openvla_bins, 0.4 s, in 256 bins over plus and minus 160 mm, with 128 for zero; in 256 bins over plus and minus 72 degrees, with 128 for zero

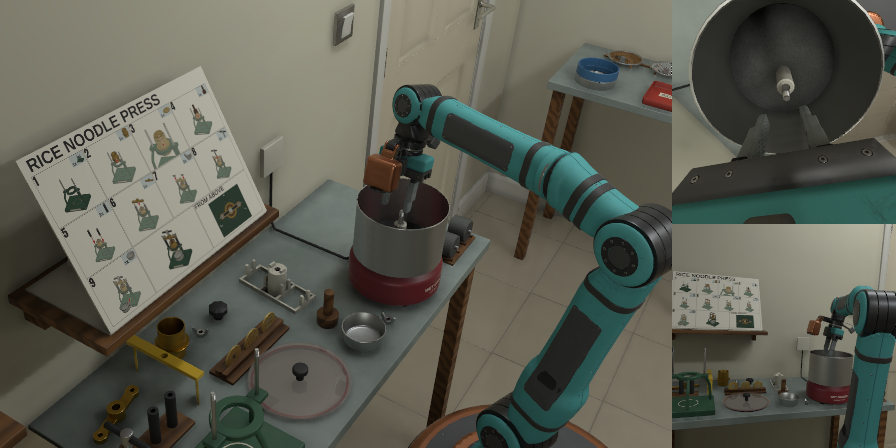R 132 -46 1751, -17 90 40, 84 34 -41, 44. Camera 1189, 6 -81 -58

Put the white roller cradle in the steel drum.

59 121 114 130 135 126 152
